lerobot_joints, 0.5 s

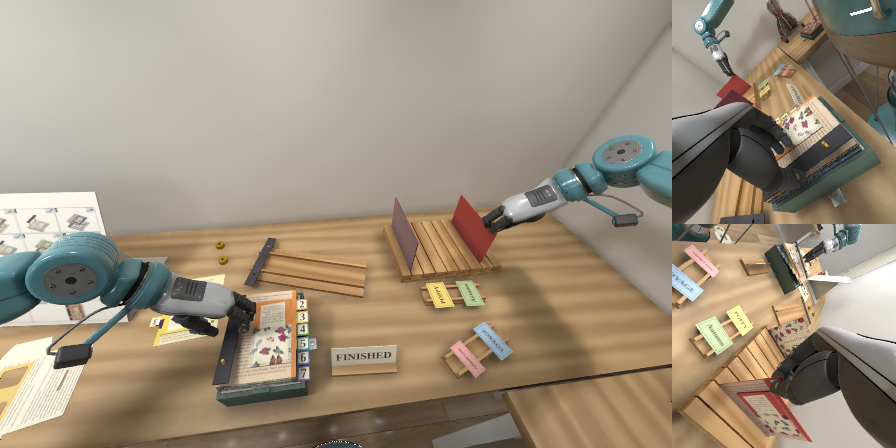R joints 89 76 -85 81 125 -68 -101, 500 -430 160, 34 -2 -94, -1 100 -3, 0, tips 15 41 124, 20 52 125, 4 53 125. L joints 83 66 -88 129 96 -49 -29, 356 157 128, 0 -3 -100, -8 100 -3, 35, tips 15 -22 125, 22 -72 125, 4 -72 126. Torso joints 291. Base. Head -7 44. Camera 156 -10 550, 72 -9 -69, -13 -99 0
{"right_j1.pos": 88.7, "right_j2.pos": 75.9, "right_j3.pos": -85.4, "right_j4.pos": 81.1, "right_j5.pos": 125.5, "right_j6.pos": -67.7, "right_j7.pos": -101.3, "right_grip.pos": 0, "right_thumb_x.pos": 14.9, "right_thumb_y.pos": 40.6, "right_thumb_z.pos": 123.7, "right_index_x.pos": 20.2, "right_index_y.pos": 52.3, "right_index_z.pos": 125.1, "right_middle_x.pos": 4.3, "right_middle_y.pos": 52.8, "right_middle_z.pos": 125.0, "left_j1.pos": 82.5, "left_j2.pos": 65.9, "left_j3.pos": -87.7, "left_j4.pos": 129.1, "left_j5.pos": 95.7, "left_j6.pos": -49.4, "left_j7.pos": -29.4, "left_grip.pos": 36, "left_thumb_x.pos": 14.8, "left_thumb_y.pos": -21.9, "left_thumb_z.pos": 124.9, "left_index_x.pos": 21.6, "left_index_y.pos": -71.6, "left_index_z.pos": 125.0, "left_middle_x.pos": 4.3, "left_middle_y.pos": -71.6, "left_middle_z.pos": 125.8, "t1.pos": 291.1, "forward.pos": 0.0, "left.pos": 0.0, "turn_left.pos": 0.0, "pan.pos": -7.2, "tilt.pos": 43.7}

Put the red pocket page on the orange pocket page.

{"right_j1.pos": 99.5, "right_j2.pos": 76.6, "right_j3.pos": -86.0, "right_j4.pos": 84.6, "right_j5.pos": 122.8, "right_j6.pos": -74.4, "right_j7.pos": -89.5, "right_grip.pos": 0, "right_thumb_x.pos": 16.0, "right_thumb_y.pos": 52.1, "right_thumb_z.pos": 119.2, "right_index_x.pos": 20.3, "right_index_y.pos": 45.5, "right_index_z.pos": 122.1, "right_middle_x.pos": 4.5, "right_middle_y.pos": 49.4, "right_middle_z.pos": 123.5, "left_j1.pos": 96.1, "left_j2.pos": 59.4, "left_j3.pos": -84.6, "left_j4.pos": 123.5, "left_j5.pos": 89.4, "left_j6.pos": -54.8, "left_j7.pos": 2.7, "left_grip.pos": 36, "left_thumb_x.pos": 14.9, "left_thumb_y.pos": -21.3, "left_thumb_z.pos": 124.9, "left_index_x.pos": 21.6, "left_index_y.pos": -71.7, "left_index_z.pos": 125.0, "left_middle_x.pos": 4.3, "left_middle_y.pos": -71.6, "left_middle_z.pos": 125.8, "t1.pos": 291.7, "forward.pos": 0.1, "left.pos": 0.0, "turn_left.pos": 0.0, "pan.pos": -7.2, "tilt.pos": 43.7}
